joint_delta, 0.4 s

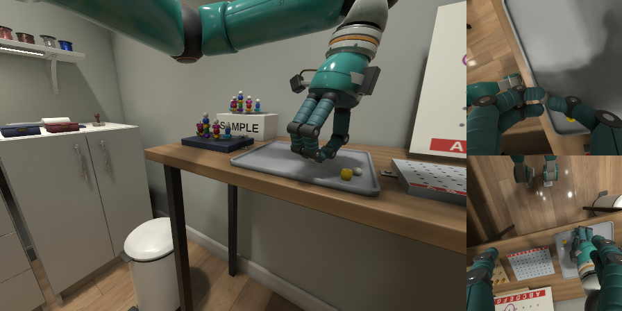R joints 145 40 -69 99 121 -99 6, 370 41 1045, 0 0 -100, 0 100 0, 126, tips 0 -75 146, 12 74 147, -12 74 147. L joints 105 62 -66 113 -79 102 62, 426 161 834, -21 11 -97, 95 -21 -23, 2, tips 0 12 129, 12 -7 131, -12 -7 130. Torso joints 350. Base. Camera 157 66 917, 67 68 -28, 71 -70 0

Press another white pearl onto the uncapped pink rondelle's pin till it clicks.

L482646546510534534372498t500498500i500502499m500500500 B500500500
